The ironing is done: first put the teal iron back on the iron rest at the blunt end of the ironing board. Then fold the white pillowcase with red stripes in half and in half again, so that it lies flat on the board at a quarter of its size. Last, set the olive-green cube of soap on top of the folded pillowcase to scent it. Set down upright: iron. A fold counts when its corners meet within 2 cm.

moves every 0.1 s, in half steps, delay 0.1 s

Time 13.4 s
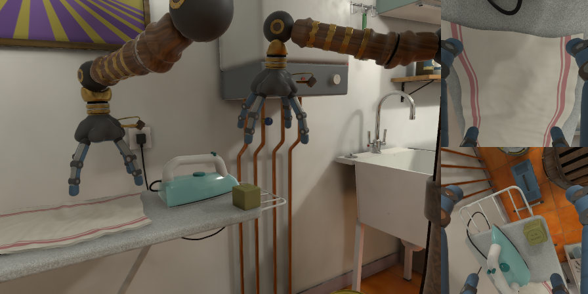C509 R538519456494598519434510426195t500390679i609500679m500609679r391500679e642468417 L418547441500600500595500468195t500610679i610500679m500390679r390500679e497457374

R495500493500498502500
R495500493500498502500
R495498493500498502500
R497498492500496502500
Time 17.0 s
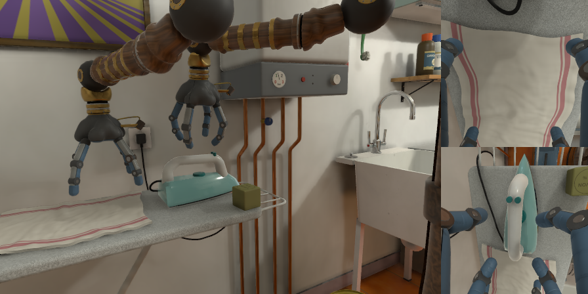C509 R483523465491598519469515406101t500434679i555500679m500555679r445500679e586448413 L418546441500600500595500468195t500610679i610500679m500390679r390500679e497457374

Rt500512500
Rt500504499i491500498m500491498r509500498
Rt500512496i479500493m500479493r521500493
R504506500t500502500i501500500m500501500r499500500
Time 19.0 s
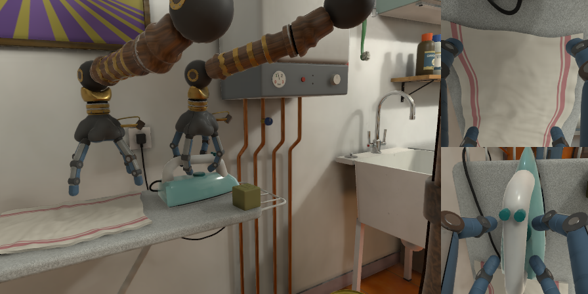C509 R480545469491598519468515406078t500451679i549500679m500549679r451500679e580443421 L418547441500600500595500468195t500610679i610500679m500390679r390500679e497457374

Rt500505500i495500500m500495500r505500500
Rt500505500i495500500m500495500r505500500
Rt500505500i495500500m500495500r505500500
Rt500505500i495500500m500495500r505500500
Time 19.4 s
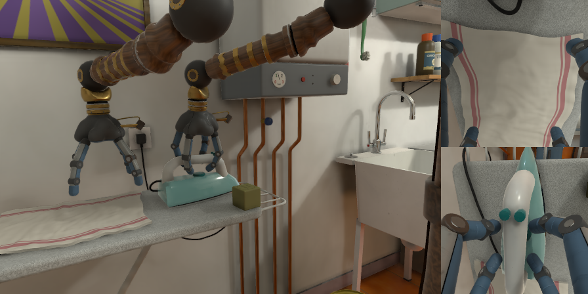C509 R480545469491598519468515406064t500459679i542500679m500542679r458500679e580443421 L418547441500600500595500468195t500610679i610500679m500390679r390500679e497457374

Rt500505500i495500500m500495500r505500500
Rt500505500i495500500m500495500r505500500
Rt500505500i495500500m500495500r505500500
Rt500505500i495500500m500495500r505500500
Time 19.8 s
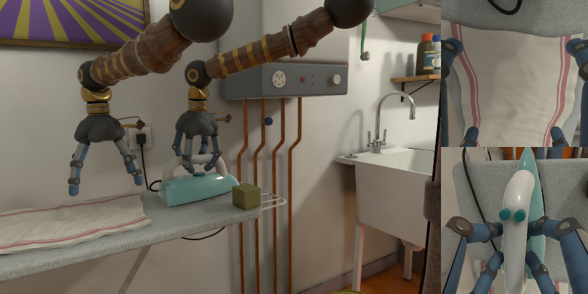C509 R480545469491598519468515406052t500465679i536500679m500536679r464500679e580443421 L418547441500600500595500468195t500610679i610500679m500390679r390500679e497457374

Rt500505500i495500500m500495500r505500500
Rt500505500i494500500m500494500r506500500
Rt500505500i494500500m500494500r506500500
Rt500505500i494500500m500494500r506500500
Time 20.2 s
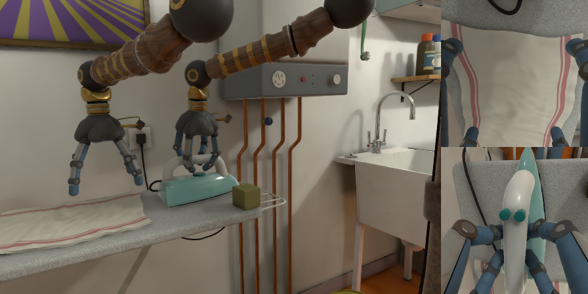C509 R480545469491598519468515406040t500471679i531500679m500531679r469500679e580443421 L418547441500600500595500468195t500610679i610500679m500390679r390500679e497457374

Rt500505500i494500500m500494500r506500500
Rt500505500i494500500m500494500r506500500
Rt500505500i494500500m500494500r506500500
Rt500500499i494500499m500494499r506500499
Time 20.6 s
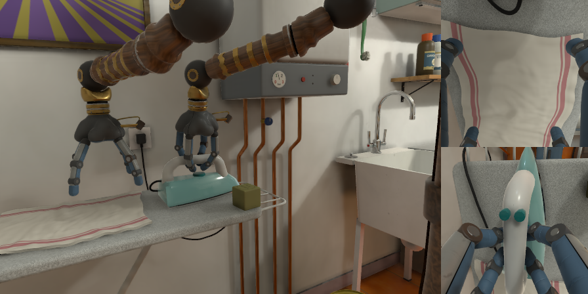C509 R480545469491598519468515406027t500477679i524500679m500524679r476500679e580443421 L418547441500600500595500468195t500610679i610500679m500390679r390500679e497457374

Rt500499499i494500499m500494499r506500499
Ri499500499m500494499r506500499
Rm500495500r502500500
Rt500505498i492500496m500494496r507500496
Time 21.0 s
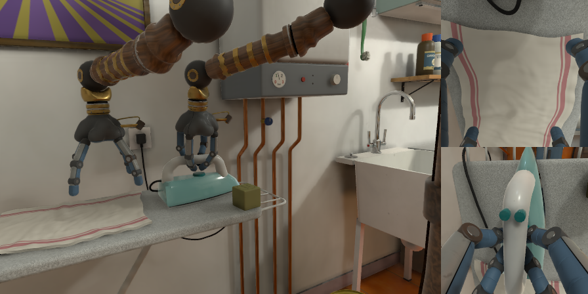C509 R480545469491598519468515406020t500477679i519500679m500517679r483500679e580443421 L418547441500600500595500468195t500610679i610500679m500390679r390500679e497457374

Rt500516492i475499486m500479486r522501486
Rt500526484i462499473m499466473r536501473
Rt500526482i463498471m498464471r536502471
Rt500520486i466498473m499467473r530502475
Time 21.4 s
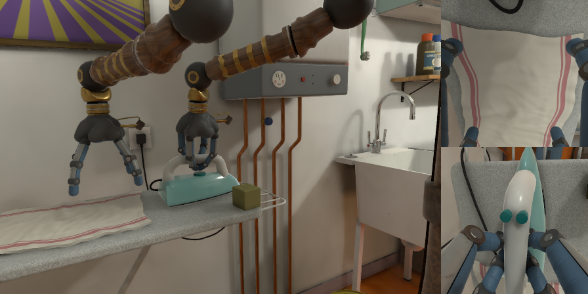C509 R481546469491598518468515406004t500486674i511501675m501510674r493498673e580443421 L418547441500600500595500468195t500610679i610500679m500390679r390500679e497457374

Rt500519487i468498475
Rm500467474
hold
Rm500467473r529502476
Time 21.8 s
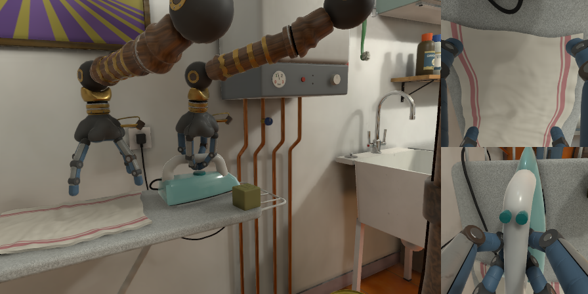C509 R480546469491598519468515406003t500486674i510500675m501509674r493498673e580443421 L418547441500600500595500468195t500610679i610500679m500390679r390500679e497457374

Rt500519488i468499476
hold
Rm500467472
hold
Rm500466471
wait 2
R504490498i469499476
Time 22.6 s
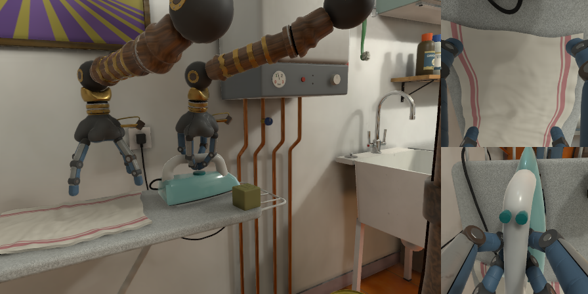C509 R480546469491598519468515407003t500486675i510500675m501509674r493498673e580443421 L418547441500600500595500468195t500610679i610500679m500390679r390500679e497457374

Rm500465470
hold
Ri469500477
Rt500518488
Rm501465469
hold
R504482498e490492495
R504468498m501464468
R506460499500502500500i470500477
R514454501500506500500
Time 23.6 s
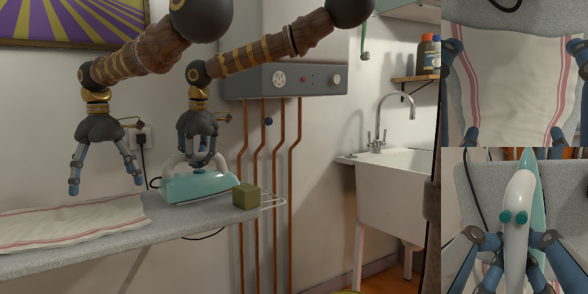C509 R480544470491598519468515406003t500486675i510500675m501509674r493498673e581443419 L418547441500600500595500468195t500610679i610500679m500390679r390500679e497458374

R521460506500514500500i470500478
R529474511500526500500m501464467
R532486518500534498500
R536492520500538498500
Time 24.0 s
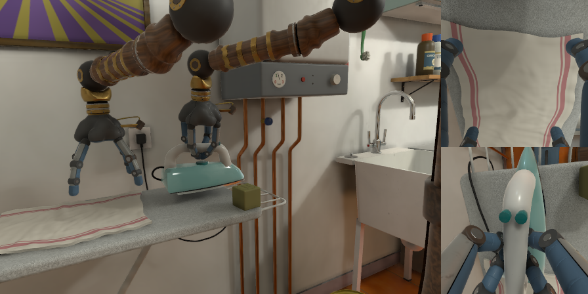C509 R484538471492598519457514411003t500486675i511500675m501509674r493498673e584446417 L418547441500600500595500468195t500610679i610500679m500390679r390500679e497458374

R538494520500538500500
R538494520500536500500m501463466
R538494518500536498500
R538492518500536498500t500518489
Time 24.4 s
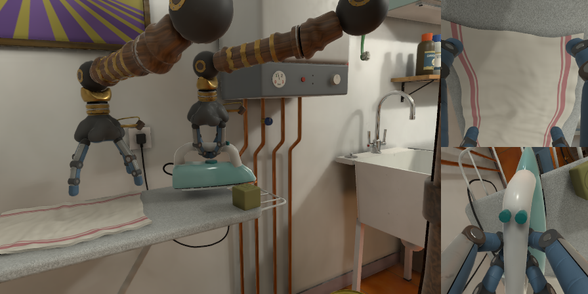C509 R492538476498598521434514426003t500486675i511500675m501509674r493498673e586448417 L418547441500600500595500468195t500610679i610500679m500390679r390500679e497457374

R536492520500536500500i470500479
R536492520500536500500m501463465e490492503
R538494520500536498500t500518488r530502476
R538494518500536498500i470500478m501462465
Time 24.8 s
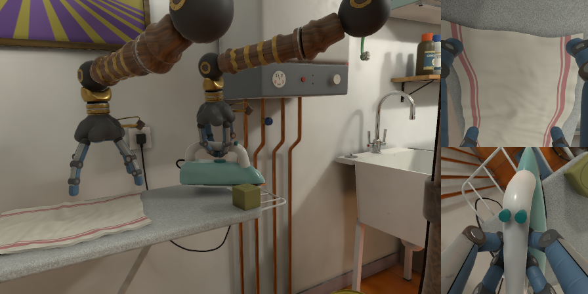C509 R499539481504598520416514448003t500486675i511500676m501509674r493498673e587448417 L418547441500600500595500468195t500610679i610500679m500390679r390500679e497457374

R538494520500536498500
R538492520500536500500
R536492520500538500500
R538494518500538500500i470501478m500462464
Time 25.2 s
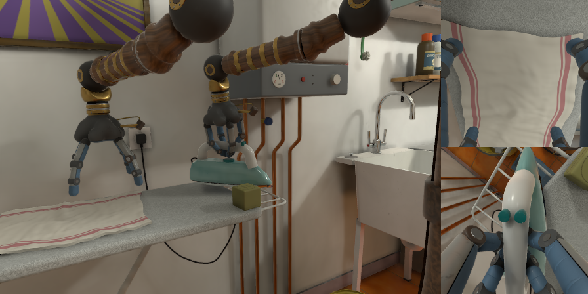C509 R507539486509598519405514473003t500486675i511499676m501508674r494498673e588449418 L418547441500600500595500468195t500610679i610500679m500390679r390500679e497457374

R538494520500536500500
R538492520498536498500
R536490520498536498500
R536492520500536500500
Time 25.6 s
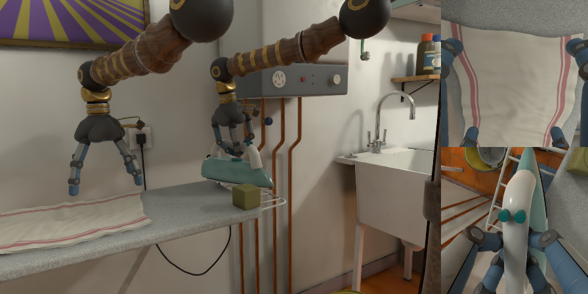C509 R515540491515598515401515501003t500486675i511499676m501508674r494498673e589449420 L418547441500600500595500468195t500610679i610500679m500390679r390500679e497457374

R536496520500536500500m500462463e489492511
R532498518500534500500t500518489i470501479e485490512
R525504513500526500500m500461463e486490515
R517514506500512500500e488492517
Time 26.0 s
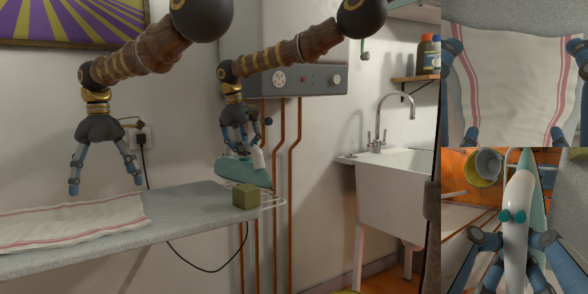C509 R522541495518598510405515528003t500486675i511499676m501508674r494498673e588449421 L418547441500600500595500468195t500610679i610500679m500390679r390500679e497457374

R510522501
R504526498500500500500m500461462
R502524498
R502514498
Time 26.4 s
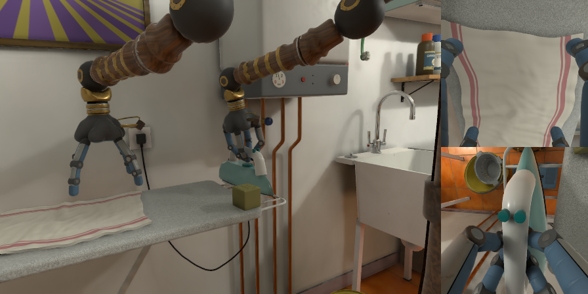C509 R525548496519598509407515533003t500486675i511499676m501508674r494497673e587448424 L418547441500600500595500468195t500610679i610500679m500390679r390500679e497457374

R502508496
R502506498
R502502498
R504498498i471502479
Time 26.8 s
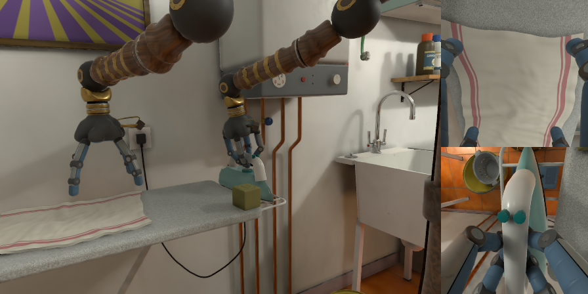C509 R524552496519598509407515533002t500486675i511499676m501508674r494497673e587447426 L418547441500600500595500468195t500610679i610500679m500390679r390500679e497457374

Ri471503479
Rm500461461
Rt501518488
Rt501518488
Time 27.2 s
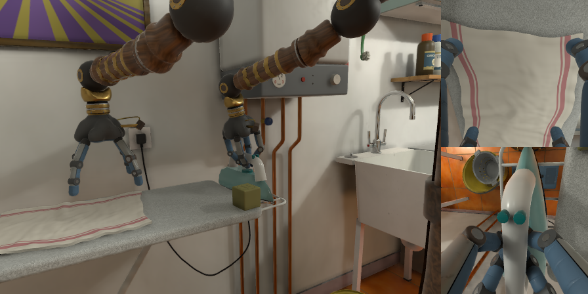C509 R524552496519598509407515533002t500486675i511498676m501508673r494497673e586447426 L418547440500600500595500468195t500610679i610500679m500390679r390500679e497457374

Rt501518488
Rt501518489
Rt501518489
R506502499t500510494i483502490m500475481r518502488 L502504498
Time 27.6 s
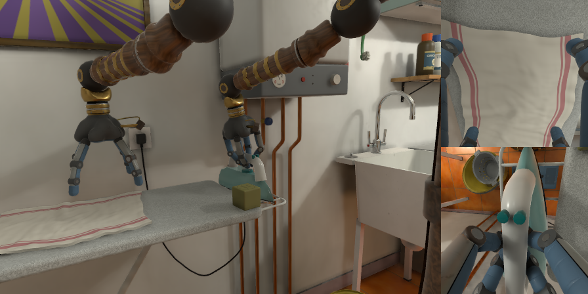C509 R524552496519598509407515533002t500486675i511498676m502508673r494497673e587447426 L418547441500600500595500468195t500610679i610500679m500390679r390500679e497457374

Rt500501499i498500499m500497498r502500499 L500520498
R504500498t500499500i501500500m500501500r499500500 L498534498
Rt500499499i501500499m500501499r499500499 L494546497
Rt500499499i501500499m500500499r499500499 L492552495
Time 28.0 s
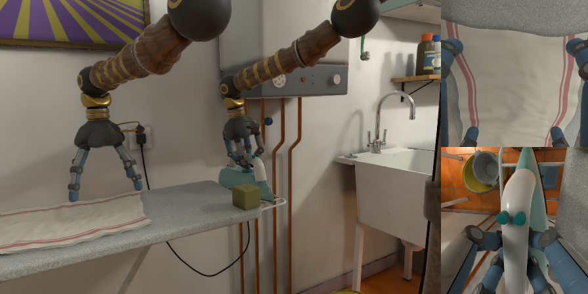C509 R525553496519598509407515533007t500484676i512498677m501510675r492497674e587447427 L417551440500600500595500468195t500610679i610500679m500390679r390500679e496456375

Rt500498499i502500499m500501499r498500499 L494552495
Rt500491501i512501501m500510501r488501502 L498544496
Rt500484502i518501502m499519503r479502504 L498528498
Rt500480503i522501503m499524504r475502505 L502520498
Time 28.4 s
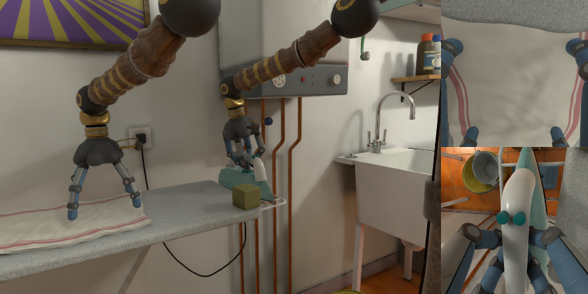C509 R524553496519598509407515533014t500480676i516498676m501513674r488498673e587447427 L415563440500600500595499468195t500610679i610500679m500390679r390500679e491453379

Rt500479502i526501502m499524503r475501503 L502516498
Rt500485501i528502502m499519502r480501502 L502514498
Rt500492500i527502502 L502514498
Rt500498500i513501501 L504512498
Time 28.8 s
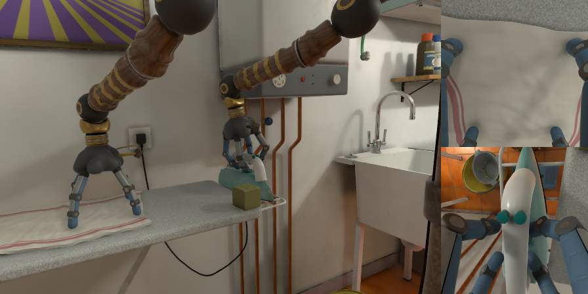C509 R524553496519598509407515533066t500455679i541499677m500541678r459499678e587447426 L415568440500600500595500468195t500610679i610500679m500390679r390500679e489452381

Ri499500500m500503500 L504506498
Ri493500500
hold
hold
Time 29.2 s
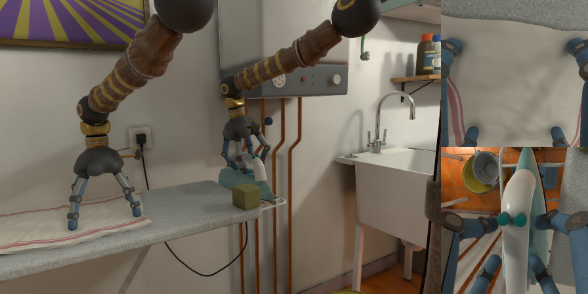C509 R525553496519598509407515533074t500453679i551500678m500547679r453500679e586447427 L415569440500600500595500468195t500610679i610500679m500390679r390501679e489451382

Lr501499500
Li500499500
R504496498 Lt500498501
Lr501498501
Lm501499500
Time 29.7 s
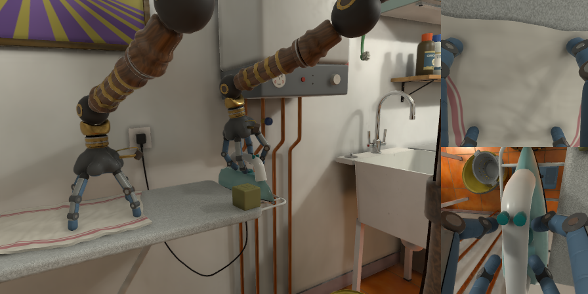C509 R525553496519598509407515533075t500453679i548500678m500547679r453500679e587447427 L415569440500600500595500467195t500611679i610500679m500391679r390501678e489451382

hold
R502498500
R502496500
R502488498 L510504499
R500480496 L520502502
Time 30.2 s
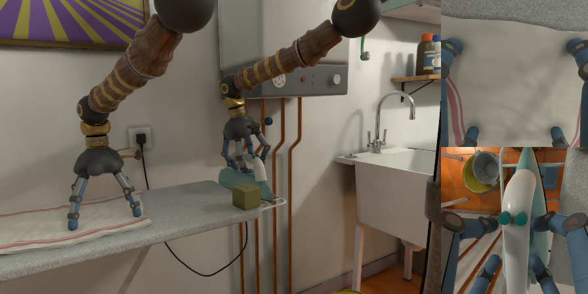C509 R525552496519598509407515533075t500453679i548500678m500547679r453500679e587447427 L415569440500600500595500468195t500610679i610500679m500390679r390500679e488451382

R496468496 L531502507
R496456496 L543502511r502500501
R494448495 L549502511m501502500
R495446493 L549504511t500501499r503501500
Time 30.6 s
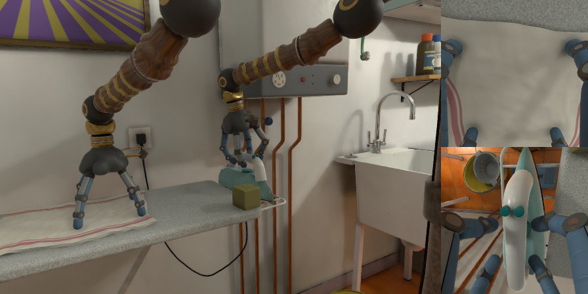C509 R523546496519598509407515533075t500453679i548500678m500547679r453500679e587448424 L419569441500600500595500467195t500608680i609499679m500388678r389498679e493454380

R495448493e485490488 L547504511r503502501
R494454495 L547504513i501502500m501502501
R494464495 L543502511t500502500r502502501
R496476496 L537502508r502502501
